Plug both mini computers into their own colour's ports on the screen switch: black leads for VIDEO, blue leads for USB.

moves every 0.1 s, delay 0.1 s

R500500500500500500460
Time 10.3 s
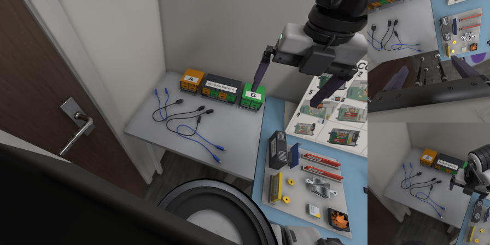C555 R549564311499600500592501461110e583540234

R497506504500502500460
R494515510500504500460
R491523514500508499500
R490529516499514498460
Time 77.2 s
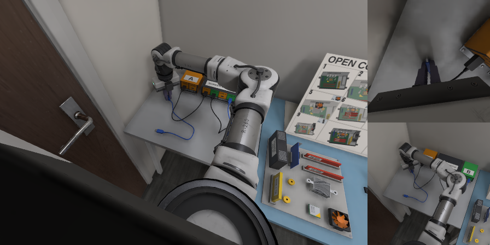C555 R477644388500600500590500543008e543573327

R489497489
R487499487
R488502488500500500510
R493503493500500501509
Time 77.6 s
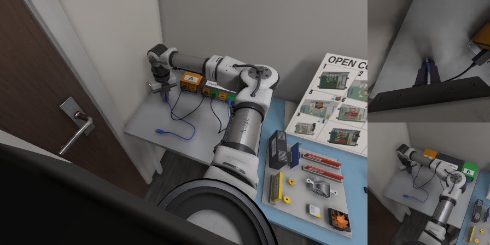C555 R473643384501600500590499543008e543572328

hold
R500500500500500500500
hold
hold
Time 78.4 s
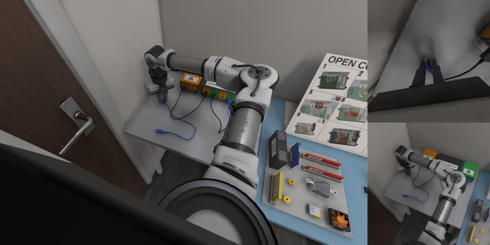C555 R472641383500600500590500543017e543570327

R497481506495500510500
R497488506495500511500
R497494504496500508500
R498498502498500504500
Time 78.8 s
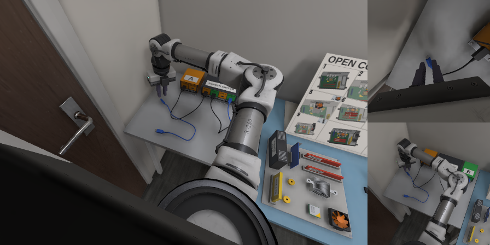C555 R471634385487599494589515543017e545572326

R499500501499500502500
R499500500
R500500500
hold
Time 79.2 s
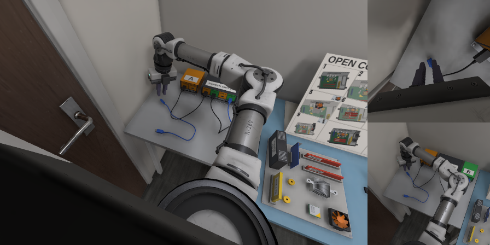C555 R470634385484598492589518542017e545573326

hold
R501502499499498502500
R501504497497497505500
R503506496496496507500
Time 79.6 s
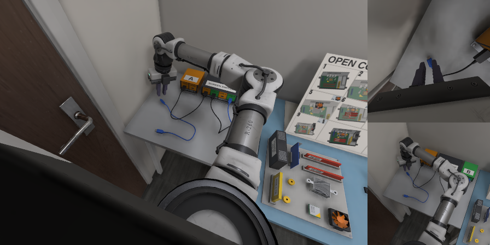C555 R471634385482598491588520544017e546575326

R503508496495494509500
R503508496495494509500
R502508495495495508500
R502508497496496505500
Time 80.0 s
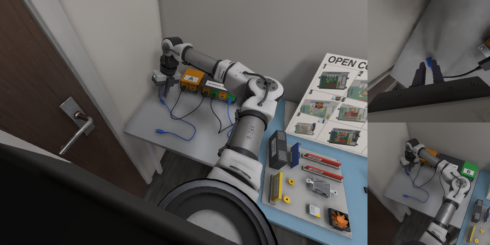C555 R472637383471594483581534548017e549581324

R501509498
R500510499499499501500
R500509499
R499506499499500502500
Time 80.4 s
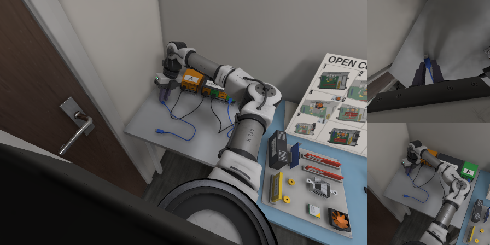C555 R472641382468592479578538550017e548584324

R499504499498500503500
R499502499
R498501499
R498502499504500495500
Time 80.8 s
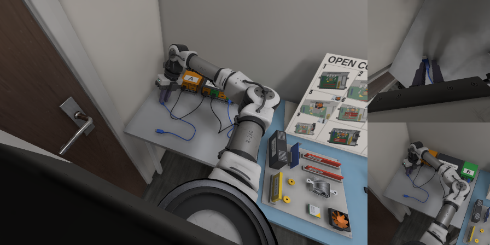C555 R472642382465591478577541549017e548586324

R498503499508500489500
R498504499510500485500
R498504499510500485500
R497505498510500485500
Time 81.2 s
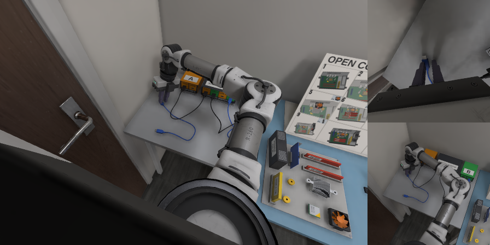C555 R471642382481597488582522553017e547579326

R495506497509500486483
R495507497505500491500
hold
hold
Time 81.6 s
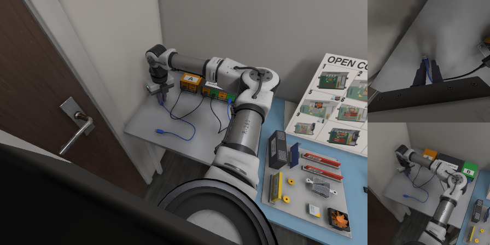C555 R470642381497600498584503554002e543573328

hold
hold
R499504499500500500524
R500499499
R500491500
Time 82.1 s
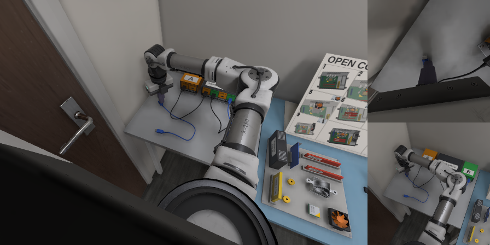C555 R470642381498600499584503554000e543573327

R501482502500500500500
R504479507501500498500
R506483510502500497500
R504491507
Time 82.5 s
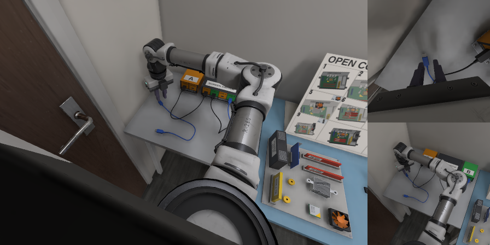C555 R471635383499600499584501554024e543569327

R502497503
hold
R500500500
R499501499
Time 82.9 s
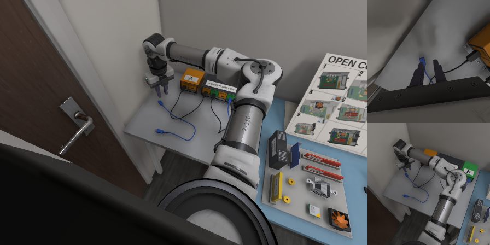C555 R472634384500600500584500554024e543568327

R497505496504501502500
R494511493507501505500
R492516491510501507500
R491519491510501507500
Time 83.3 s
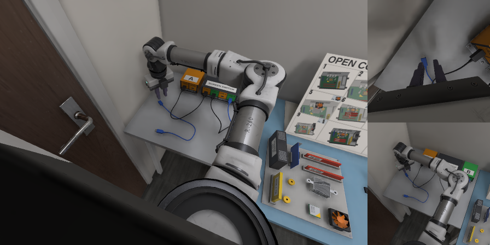C555 R470637382496600507585500553024e548570325

R494518494506501504500
R498514498
R499509500
hold
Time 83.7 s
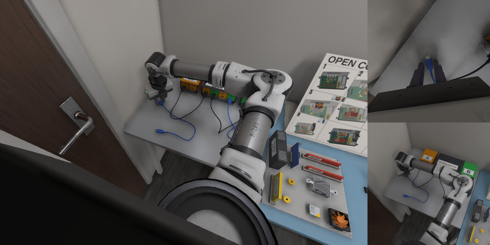C555 R468644380491599515585500552024e550573324

hold
R500501500500500500476
hold
hold
hold
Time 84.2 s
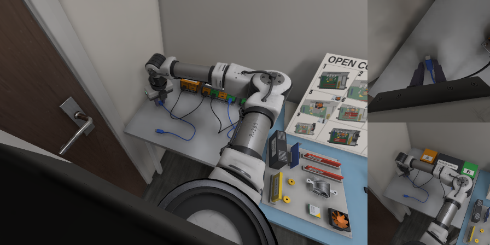C555 R468644380491598515585500552015e550574324

hold
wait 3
R504490502501503500500
R507479503501507500500
R510468503501512500500
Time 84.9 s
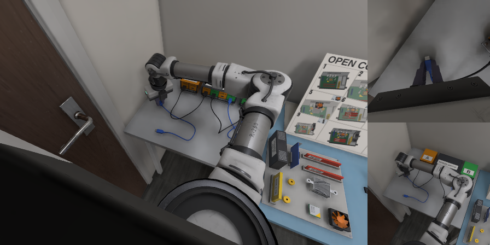C555 R469641380491598516587500549014e551571323

R513463504501515500500
R517468505501517500500
R520477506501518500500
R524486507501518499500
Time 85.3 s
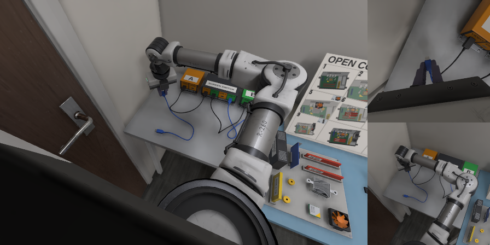C555 R475627382495598519596499528014e554563320

R525491507501518500500
R527495507501518500500
R527498508501518499500
R527499508501518499500
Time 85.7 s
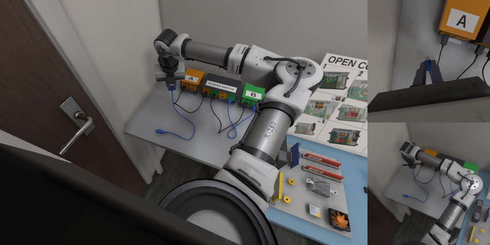C555 R486624385501598520600499502014e557560317

R527500508501518499500
R527500507501517500500
R527503507501517499500
R524515507501515499500
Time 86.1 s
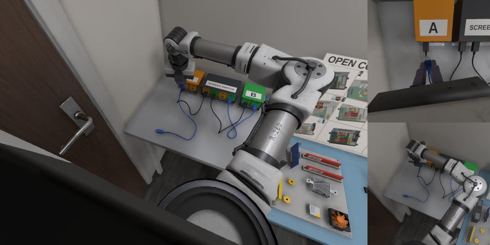C555 R498624388507598521597498476014e560560314

R519526507501512499500
R511528505
R504524503500502500500
R501514501
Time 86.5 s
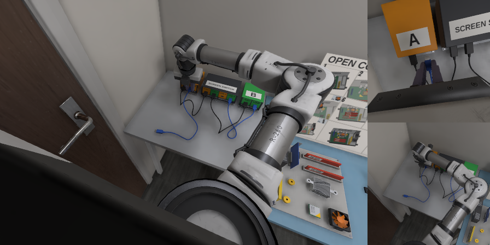C555 R505634390511597520592497462014e561564314

hold
hold
hold
hold
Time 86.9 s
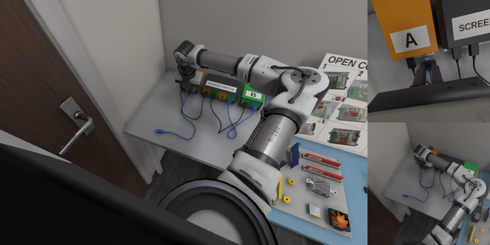C555 R505636391511597520592497462014e561565315

R501500503500500501500
R503500506
R502501505500500501500
R501502503
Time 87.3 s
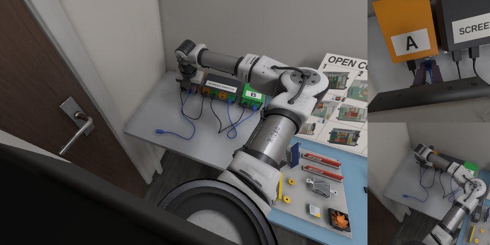C555 R506636392510598520592498462014e561566315

hold
R501501502
R502500504501500500500
R504500506
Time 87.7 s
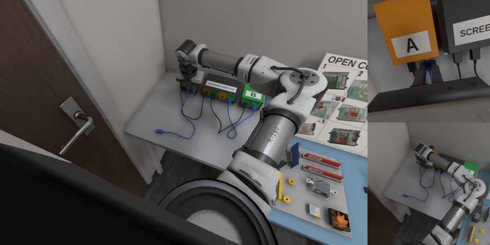C555 R506637393510598520592499462014e561566315

R505500509502500499500
R506500510
R505500508503501499500
R505500506
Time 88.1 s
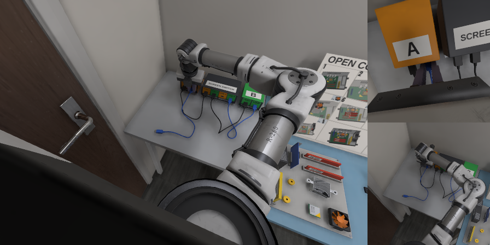C555 R507637395510597521592499462014e560566316

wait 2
R502500503501500499500
R499500500500500499510
R499500499
hold
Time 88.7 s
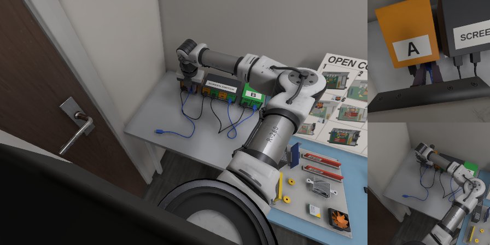C555 R506637394510597520592498462014e560566315

hold
hold
hold
hold
hold
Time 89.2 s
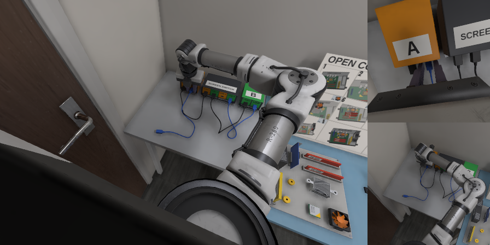C555 R506637394511597521592498462024e560566315

R498488497
R496477493499498500500e502491497
R491473487498492500500
R486477481498486501500
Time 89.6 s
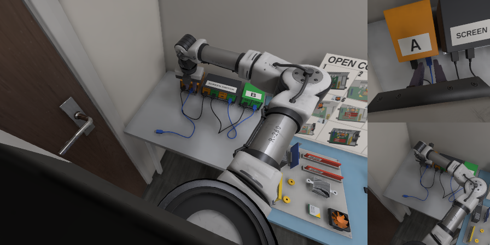C555 R504629391510598520594498466024e561563314

R484484479498483501500
R484493479497481501500
R484499480496481501500
R485500481496481500500
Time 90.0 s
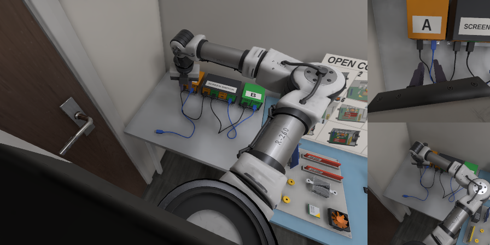C555 R497625382503598518600498493024e563561311

R485500481497481500500
R485500480497481500500
R485501480497481500500
R485500480496481500500
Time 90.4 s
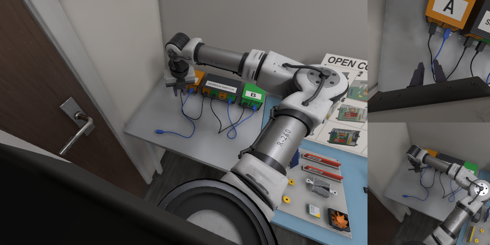C555 R491625374498599514598498521024e564561311

R485500480496481499500
R486500481497481499500
R486500480497481499500
R486500480497481499500
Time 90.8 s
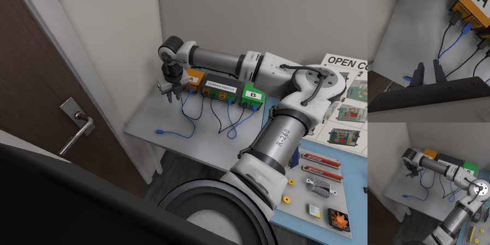C555 R485625366496600509588499548024e563562312

R486500481497481499500
R486500481497481498500
R486500480498481498500
R486501480498481498500
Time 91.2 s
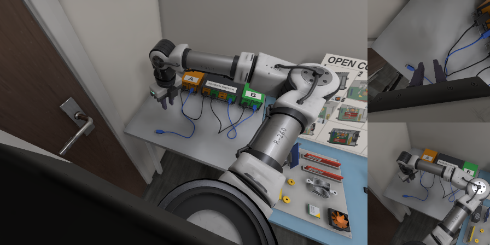C555 R478625357497600504570499571024e561562314

R486502480498481498500
R486505480498481498500
R486509480498481498500
R486514480498482498500
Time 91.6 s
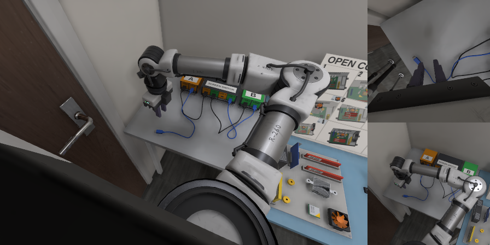C555 R472627349499600501547500588024e558563317

R488518484499485499500
R491519488500490500500
R495512493500495500500
hold
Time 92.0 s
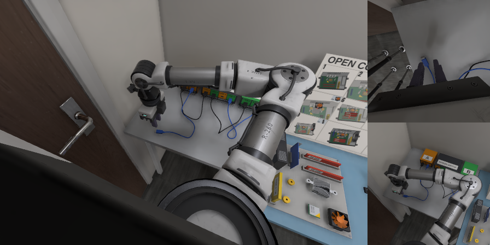C555 R468634343500600500532500595024e555566319

hold
hold
R503506497500500500500
R505512493500499500500
R506517491500498500500
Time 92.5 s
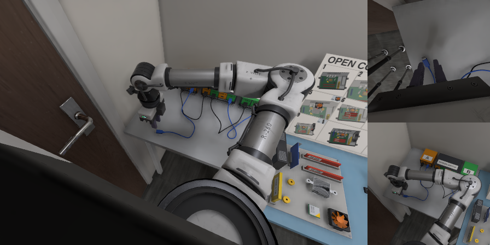C555 R469636342500600500532500595024e556567319

R505519492500498500500
R503518495
R501514498
Re501507500
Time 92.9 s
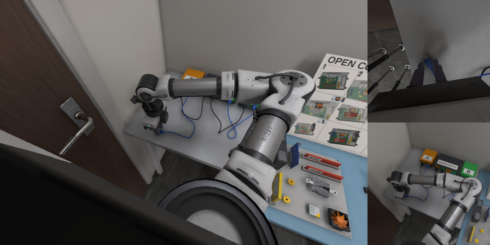C555 R471643340500600500530500595024e558570318

R500502500
hold
R500500500500500500476
hold
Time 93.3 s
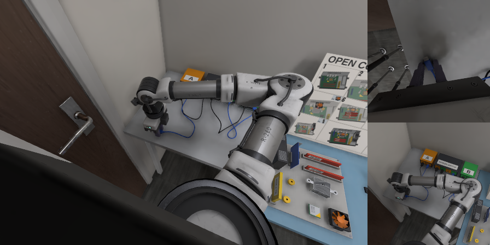C555 R471644340500600500530500595024e558571318

hold
hold
hold
hold
R502489502500504500500
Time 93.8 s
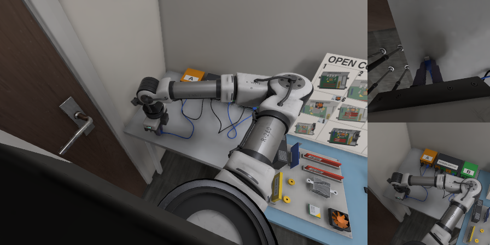C555 R471644340500600500530500595014e558571318

R505477503500508500500
R509467505500512500500
R513463507500515500500
R518468510500518500500
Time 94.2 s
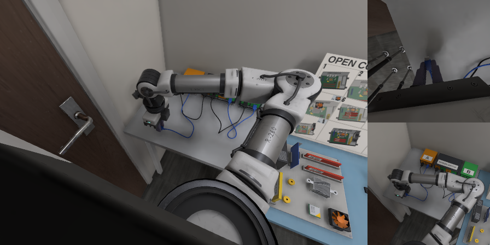C555 R473633341500600500543500591014e561564315

R521477512500519500500
R524487513500519500500
R526494514501518499500
R528498515501518499500
